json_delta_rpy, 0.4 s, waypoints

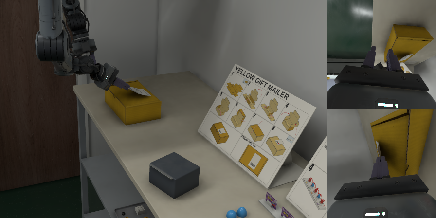R 356 -28 127, 84 4 -54, -54 -3 -84, 0. L 248 113 156, 14 -42 -90, 99 2 14, 34. Base. Camera -222 -1651 863, 38 82 -44, 91 -40 4

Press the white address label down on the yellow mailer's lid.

{"right": {"position": {"x": -7.1, "y": -1.2, "z": -16.0}, "rotation": {"roll": 0.0, "pitch": 0.2, "yaw": 0.2}}, "left": {"position": {"x": 83.5, "y": -58.6, "z": 0.0}, "rotation": {"roll": 0.1, "pitch": 3.6, "yaw": 1.0}, "grip": 0.26}, "base": {"forward": 0.6, "left": -0.1, "turn_left": 0.0}}
